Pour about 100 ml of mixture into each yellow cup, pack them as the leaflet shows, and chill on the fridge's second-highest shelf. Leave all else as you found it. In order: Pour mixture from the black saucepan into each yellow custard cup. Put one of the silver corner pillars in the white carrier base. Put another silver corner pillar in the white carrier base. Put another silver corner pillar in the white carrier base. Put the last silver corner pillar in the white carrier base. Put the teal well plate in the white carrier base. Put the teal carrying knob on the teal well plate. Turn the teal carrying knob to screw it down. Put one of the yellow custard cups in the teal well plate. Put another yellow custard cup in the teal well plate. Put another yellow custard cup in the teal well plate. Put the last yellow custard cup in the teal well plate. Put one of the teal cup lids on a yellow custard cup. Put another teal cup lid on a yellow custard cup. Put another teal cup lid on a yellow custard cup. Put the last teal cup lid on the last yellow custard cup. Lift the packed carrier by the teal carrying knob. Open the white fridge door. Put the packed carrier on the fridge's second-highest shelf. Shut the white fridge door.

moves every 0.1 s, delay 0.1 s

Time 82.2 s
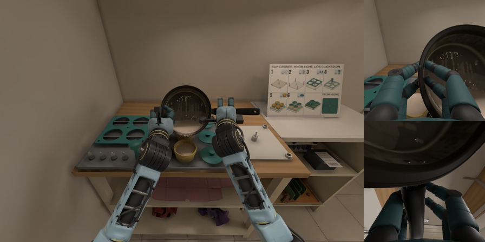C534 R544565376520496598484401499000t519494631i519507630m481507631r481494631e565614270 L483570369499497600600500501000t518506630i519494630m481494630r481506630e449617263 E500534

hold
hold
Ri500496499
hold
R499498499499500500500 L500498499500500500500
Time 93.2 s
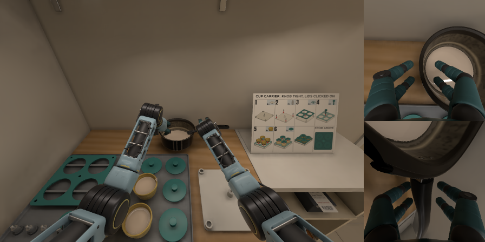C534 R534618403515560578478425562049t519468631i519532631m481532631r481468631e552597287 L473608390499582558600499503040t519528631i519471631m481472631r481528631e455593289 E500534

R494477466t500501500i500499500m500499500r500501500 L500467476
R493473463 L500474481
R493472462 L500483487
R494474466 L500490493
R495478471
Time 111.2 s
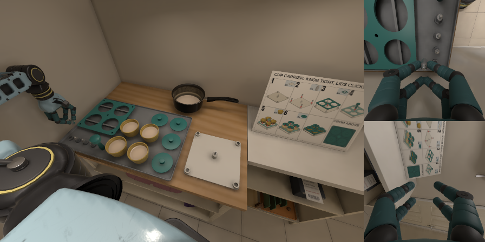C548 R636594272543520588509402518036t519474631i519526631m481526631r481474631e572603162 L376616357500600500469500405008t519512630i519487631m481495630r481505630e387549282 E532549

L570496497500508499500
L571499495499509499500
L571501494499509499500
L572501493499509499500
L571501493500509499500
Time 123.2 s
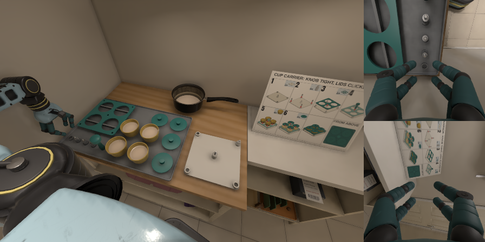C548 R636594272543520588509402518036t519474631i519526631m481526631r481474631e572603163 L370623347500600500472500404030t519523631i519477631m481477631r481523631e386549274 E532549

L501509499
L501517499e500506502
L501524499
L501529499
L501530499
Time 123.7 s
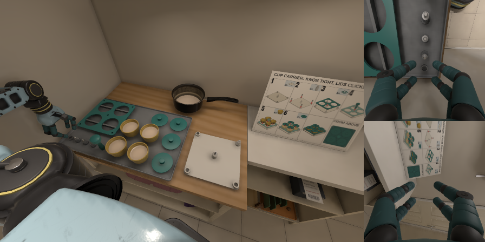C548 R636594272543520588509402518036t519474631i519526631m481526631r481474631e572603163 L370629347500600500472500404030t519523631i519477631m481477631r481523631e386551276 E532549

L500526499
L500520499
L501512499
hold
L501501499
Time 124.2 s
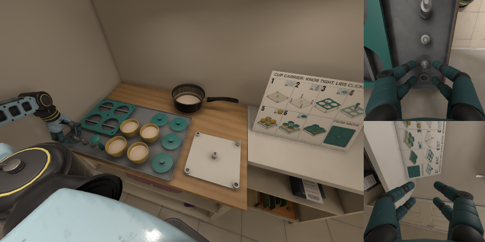C548 R636594272543520588509402518036t519474631i519526631m481526631r481474631e572603162 L370639346500600500472500404030t519523631i519477631m481477631r481523631e387553278 E532549

Lt500495500i500505500m500505500r500495500
hold
L500500500t500495500m500505500r500495500
Lt500495500i500505500m500506500r500495500
Lt500495500i500505500m500505500r500495500
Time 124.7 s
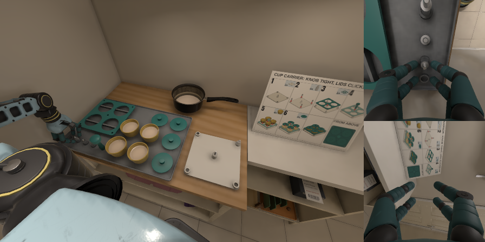C548 R636594272543520588509402518036t519474631i519526631m481526631r481474631e572603163 L370639346500600500472500404021t519518631i519481631m481482631r481518631e387553279 E532549

Lt500495500i500505500m500505500r500495500
L501499499t500495500i500505500m500506500r500495500
Lt500499500i500501500m500505500r500495500
Lm500505500r500495500
Lm500506500r500495500
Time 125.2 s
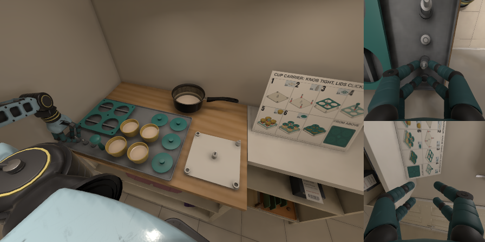C548 R636594272543520588509402518036t519474631i519526631m481526631r481474631e572603163 L370639346500600500472500404012t519513632i519485632m481488631r481512631e387553279 E532549

Lm500505500r500495500
Lm500505500r500495500
Lt500491497i500512496m500510495r500490495
Lt500484493i500524489m500521488r500480488
Lt500478489i500532482m500529480r500472480
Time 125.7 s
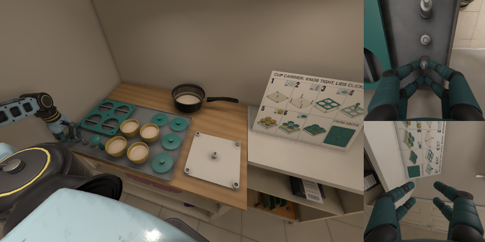C548 R636594272543520588509402518036t519474631i519526631m481526631r481474631e572603163 L370639346500600500472500404012t519513631i519485631m481494632r481507631e387553279 E532549

Lm500527481
Li500531482m500528481r500473482
hold
hold
L501495499
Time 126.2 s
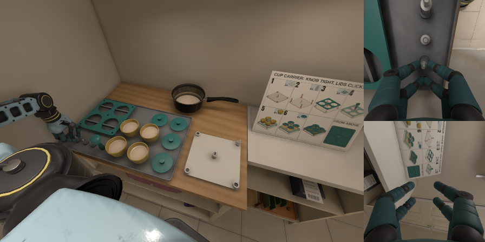C548 R636594272543520588509402518036t519474631i519526631m481526631r481474631e572603163 L370639346500600500472500404008t519511631i519487631m481495630r481505630e387553279 E532549

L501489499
L501477500
L503467501
L511460506
L521457512
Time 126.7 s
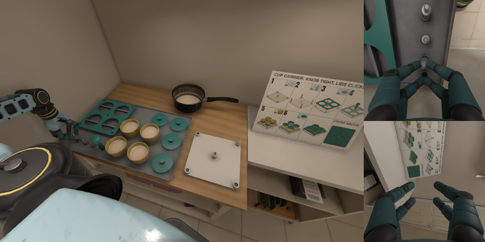C548 R636594272543520588509402518036t519474631i519526631m481526631r481474631e572603163 L370631347500600500472500404008t519511631i519487631m481495630r481505630e386551276 E532549

L533460517500501500500e500499504
Re500498500 L542466517500502500500e501499507
L551475510500504500500e501498505
L558483499499506500500e500498499
L563491488499508499500
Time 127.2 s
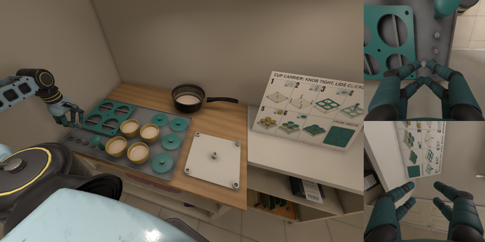C548 R636595272543520588509402518036t519474631i519526631m481526631r481474631e572604162 L386617353500600500469500405008t519511630i519487631m481495630r481505630e386549277 E532549

L565496481500509499500
L566500477500509499500
L566501475500509499500
L566501475499509499500e500500502
L566501476499510499500e501503509
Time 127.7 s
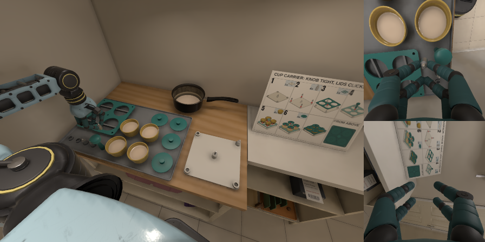C548 R636594272543520588509402518036t519474631i519526631m481526631r481474631e572604163 L413615345499600501458500409008t519511630i519487631m481495630r481505630e386548275 E532549

L566501476499510499500e503504516
L566501476499510499500e503503520
L566502476499510499500
L566501476499510499500
L566501476500510499500
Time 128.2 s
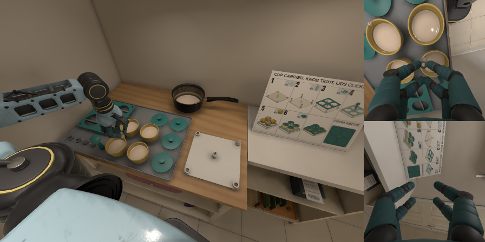C548 R636594272543520588509402518036t519474631i519526631m481526631r481474631e572604163 L441616336499600500445500416008t519511630i519487631m481495630r481505630e388549285 E532549

L566501475500509499500
L565502475500509499500
L566501475499510499500i500532481
L566501476499510499500
L566501476499510499500e547510558
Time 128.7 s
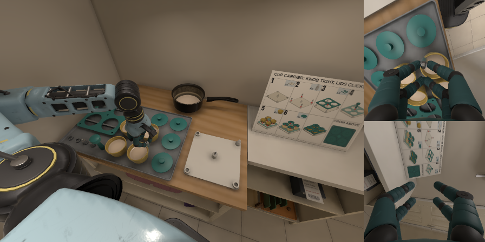C548 R636594272543520588509402518036t519474631i519526631m481526631r481474631e572604163 L466616327499600501435500424008t519511630i519487631m481495630r481505630e395552301 E532549

L566501475500510499500e554507555
L565501475500510499500e561507550
L565501476500510499500
L565501476500509499500
L565501475500509499500
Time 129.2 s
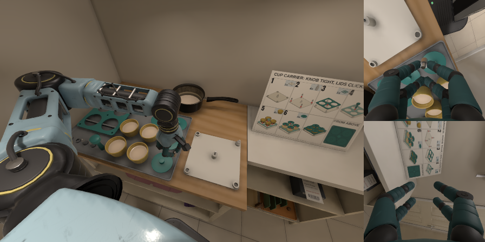C548 R636594272543520588509402518036t519474631i519526631m481526631r481474631e571604163 L496617316499600500424499435008t519511630i519487631m481495630r481505630e425557328 E532549

L565501475500510499500
L566501475500510498500e574505514
L566502476500510498500e575504506
L564505477500509498500e570503500
L561510478500507499500
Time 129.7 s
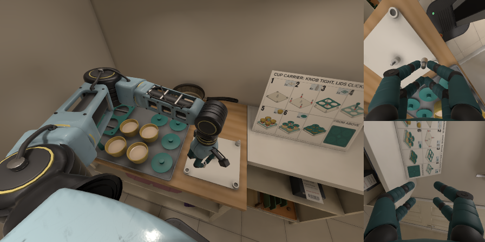C548 R636595272543520588509402518036t519474631i519526631m481526631r481474631e571603162 L524618306499600500416499446008t519511630i519487631m481495630r481505630e456559334 E532549

L555516481500505499500
L548522483500504499500
L540525487
L533525489
L524521493
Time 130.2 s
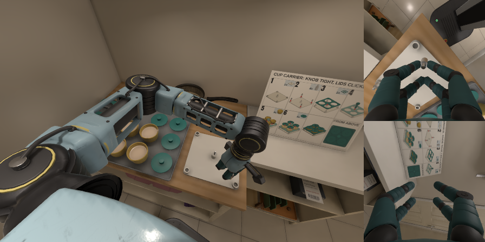C548 R636595272543520588509402518036t519474631i519526631m481526631r481474631e571603162 L546626299498600500412499452008t519511630i519487631m481495630r481505630e477564329 E532549

L516515495500500498500
hold
hold
hold
hold
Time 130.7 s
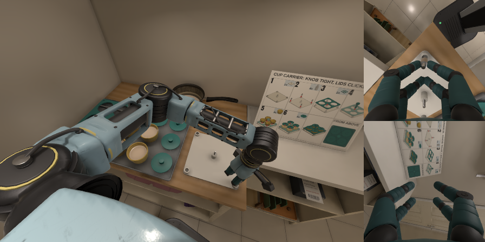C548 R636595272543520588509402518036t519474631i519526631m481526631r481474631e571603162 L551630298500600500412500452008t519511630i519487631m481495630r481505630e481566327 E532549

hold
hold
L498500500
hold
hold
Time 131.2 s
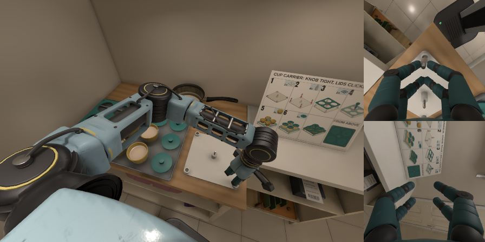C548 R636595272543520588509402518036t519474631i519526631m481526631r481474631e571603162 L551631298500600500412500452008t519511630i519487631m481495630r481505630e481566327 E532549

hold
L498504500
L498508500
L497512500
L497514500
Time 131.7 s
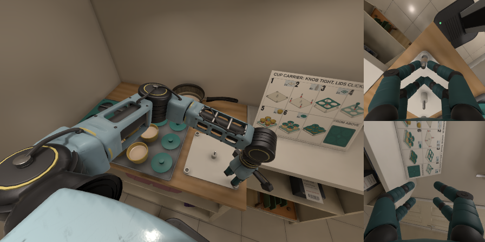C548 R636595272543520588509402518036t519474631i519526631m481526631r481474631e571603162 L551632298500600500412500452008t519511630i519487631m481495630r481505630e481567327 E532549

L498513500
L499511499
L499506499
hold
hold
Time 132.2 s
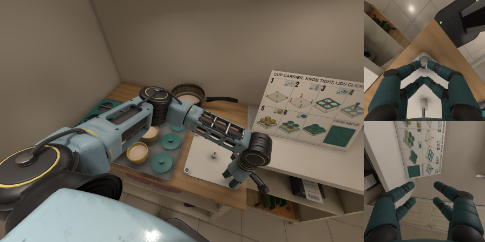C548 R636595272543520588509402518036t519474631i519526631m481526631r481474631e571603162 L551637298500600500412500452008t519511630i519487631m481495630r481505630e481569326 E532549

hold
L499501500t500481491i500532480
L499503500t500485493i500525486m500522486r500479487
L499504500t500495498i500509496m500508496r500492496
L499504500t500501500i500499500m500499500r500501500
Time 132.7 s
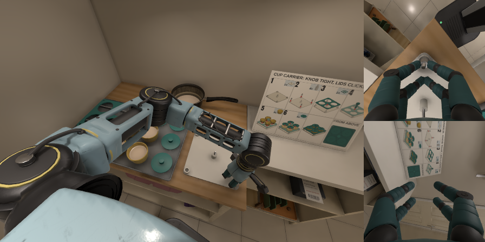C548 R636595272543520588509402518036t519474631i519526631m481526631r481474631e571603162 L551638298500600500412500452008t519512631i519487631m481495630r481505630e481570326 E532549

Lt500503500i500497500m500497500r500503500
Lt500505500i500495500m500495500r500505500
L498497499t500510500i500490500m500487500r500512500
L498491499i500493500m500487500r500512501
L498481499t500504500i500497500e500489503
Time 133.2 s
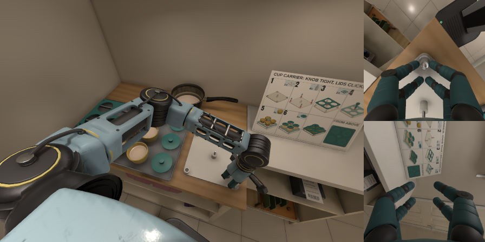C548 R636595272543520588509402518036t519474631i519526631m481526631r481474631e571603162 L551638298500600500412500452024t519519631i519480631m481487631r481513630e480570326 E532549

L498473500i500501500e500485504
L495465501
L489462503500499500500t500501500i500499500m500497500r500504500
L476468508500497500500
L464477512500495500500
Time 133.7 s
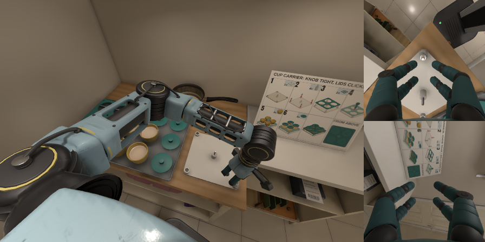C548 R636595272543520588509402518036t519474631i519526631m481526631r481474631e571603162 L549626299501600500412501452028t519522631i519478631m481479631r481521631e477563329 E532549

L451487516500493501500r500501500
L444493518500492501500
L439496519500491501500e439495509
L438497519499491501500e435492505
L438497519499491501500
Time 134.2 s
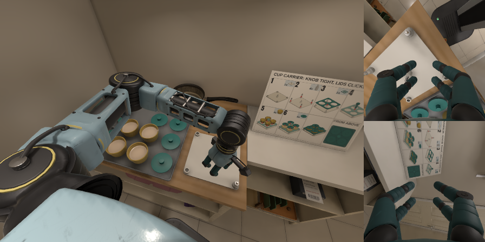C548 R636595272543520588509402518036t519474631i519526631m481526631r481474631e571603162 L528621305501600501418501443030t519523631i519477631m481477631r481523631e454561334 E532549

L438498519499492501500
L438497520500492501500
L438497520500492501500
L438497520500491502500
L438498519500491502500
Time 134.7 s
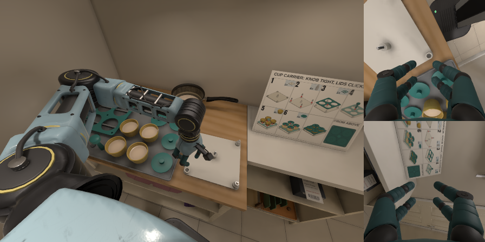C548 R636594272543520588509402518036t519474631i519526631m481526631r481474631e571603162 L505619313502600500425501434030t519523631i519477631m481477631r481523631e430558330 E532549

L438498519500491501500
L438498519500491501500
L438497519500491501500
L438497520500492501500
L438497519500492501500
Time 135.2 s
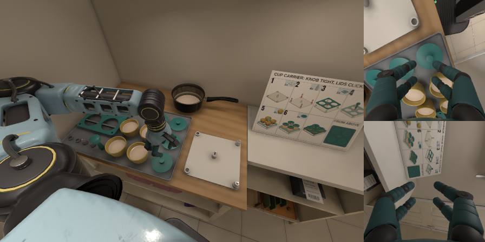C548 R636594272543520588509402518036t519474631i519526631m481526631r481474631e572603162 L477618322501600500435501424030t519523631i519477631m481477631r481523631e399553308 E532549

L439497519500492501500
L439497519500491501500e473492449
L439497519500491501500e480494452
L439497520500491501500e483496455
L438497519500492501500e488496460
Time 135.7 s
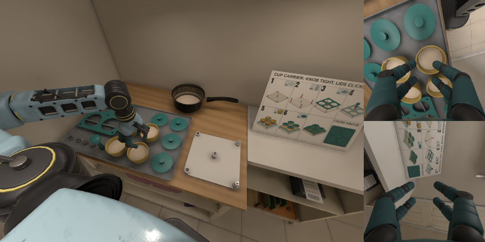C548 R636594272543520588509402518036t519474631i519526631m481526631r481474631e572603163 L451617331501600500444500417030t519523631i519477631m481477631r481523631e388550286 E532549

L439497520500492501500e491497466
L438497520500492501500
L437497520500491501500
L435497520501491501500
L434499519501491501500e498498485
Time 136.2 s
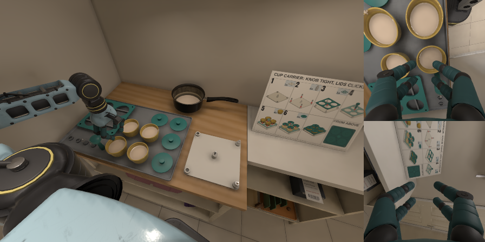C548 R636594272543520588509402518036t519474631i519526631m481526631r481474631e572603163 L425616339501600499455500411030t519523631i519477631m481477631r481523631e386548274 E532549

L434501516501491501500e499501490
L437504512500492501500e499501492
L441506508500493501500e499503494
L446510503500494502500
L450512499500495502500
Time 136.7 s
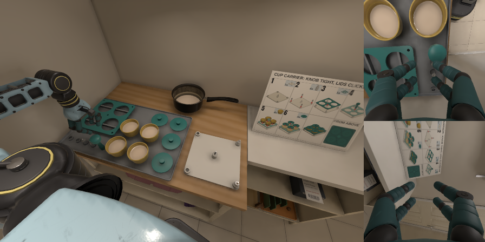C548 R636594272543520588509402518036t519474631i519526631m481526631r481474631e572603163 L401617345502600500465500406030t519523631i519477631m481477631r481523631e386549271 E532549

L456513497500496502500
L463511497501497501500
L473509497501497501500
L482506498
hold
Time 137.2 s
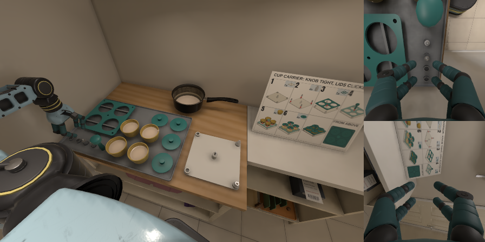C548 R636595272543520588509402518036t519474631i519526631m481526631r481474631e572603162 L383622344501600500471500404030t519523631i519477631m481477631r481523631e385550270 E532549

hold
hold
L500499499
hold
L500500499
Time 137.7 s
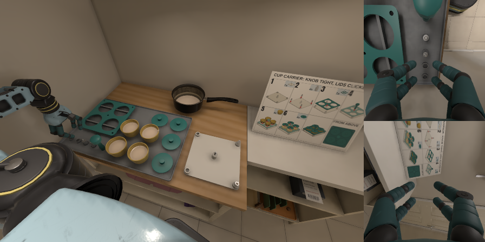C548 R636595272543520588509402518036t519474631i519526631m481526631r481474631e572603163 L380623344500600500472500404030t519523631i519477631m481477631r481523631e385550270 E532549

L501504499
L501509499
L501517498
L501524497
L501529497
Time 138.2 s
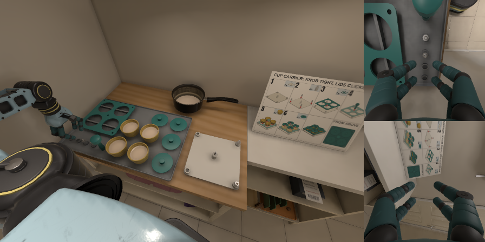C548 R636595272543520588509402518036t519474631i519526631m481526631r481474631e572603163 L380626344500600500472500404030t519523631i519477631m481477631r481523631e385550270 E532549

L501530498
L501526499
L501521499
L501513499
hold
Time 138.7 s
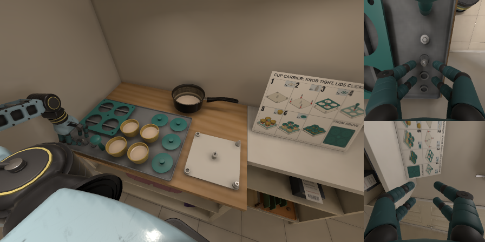C548 R636595272543520588509402518036t519474631i519526631m481526631r481474631e572603162 L380638343500600500472500404030t519523631i519477631m481477631r481523631e386552274 E532549

hold
Lt500495500i500505500m500505500r500495500
hold
Li500505500r500495500
Lt500495500i500505500m500505500r500495500
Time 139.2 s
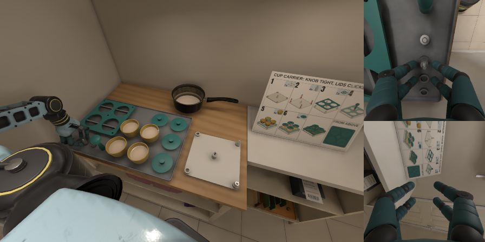C548 R636595272543520588509402518036t519474631i519526631m481526631r481474631e572603163 L380639343500600500472500404022t519519631i519481631m481481631r481519631e386552274 E532549

Lt500496500i500505500m500504500r500495500
Lt500495500i500505500m500504500r500495500
Lt500495500i500505500m500504500r500495500
Lt500495500i500503500m500504500r500495500
Lt500501500i500500499m500504500r500495500
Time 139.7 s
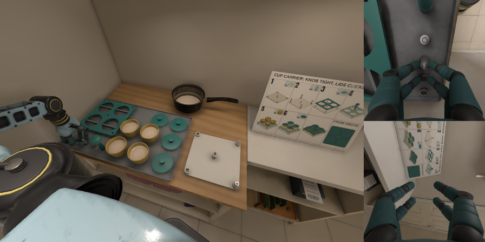C548 R636595272543520588509402518036t519474631i519526631m481526631r481474631e572603163 L380639343500600500472500404012t519514631i519485632m481486631r481513631e386552274 E532549

Lm500504500r500495500
Li500501499m500504500r500495500
Lm500504500r500495500
Lm500504500r500496500
Lm500505500
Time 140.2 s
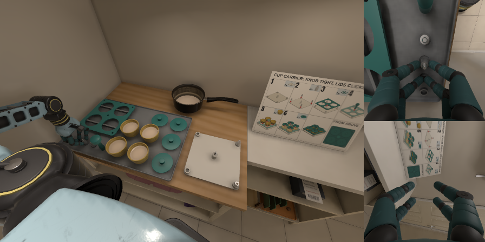C548 R636595272543520588509402518036t519474631i519526631m481526631r481474631e572603162 L380639343500600500472500404014t519515631i519485631m481491631r481506631e386552274 E532549

Lt500495498i500507497m500506497r500493496
Lt500486494i500519491m500518490r500481489
Lt500480490i500529484m500527482r500471481
Lt500480490i500530483m500528481r500471480
hold
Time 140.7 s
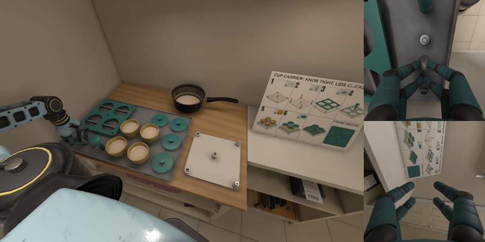C548 R636595272543520588509402518036t519474631i519526631m481526631r481474631e572603162 L380639343500600500472500404009t519512630i519487630m481494630r481504631e386552274 E532549

hold
hold
hold
hold
hold
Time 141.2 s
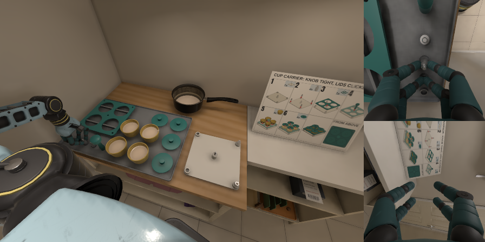C548 R636595272543520588509402518036t519474631i519526631m481526631r481474631e572603162 L380639343500600500472500404009t519512630i519487630m481494630r481504630e386552274 E532549

L502500499
hold
hold
hold
L500495500e500503497
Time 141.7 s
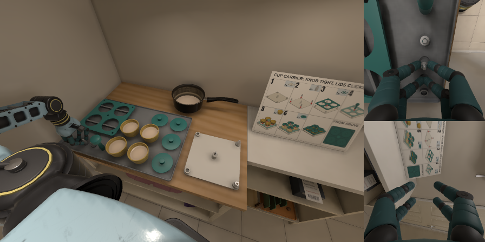C548 R636595272543520588509402518036t519474631i519526631m481526631r481474631e572603162 L381640343500600500472500404009t519512630i519487630m481494630r481504630e386552274 E532549

L500489500
L501478500
L502469501
L509461506
L517458512
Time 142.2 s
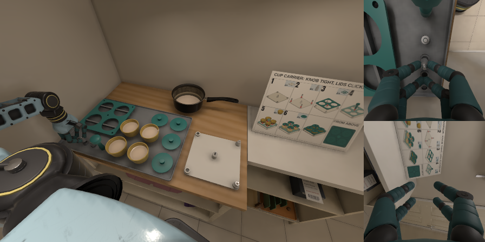C548 R636595272543520588509402518036t519474631i519526631m481526631r481474631e572603163 L381632343500600500472500404009t519512630i519487630m481494630r481504630e386550271 E532549

L530460518499501500500
L540466521499502500500
L550474520499504500500e503501521
L558482516500507500500e503504520
L563490510500510500500
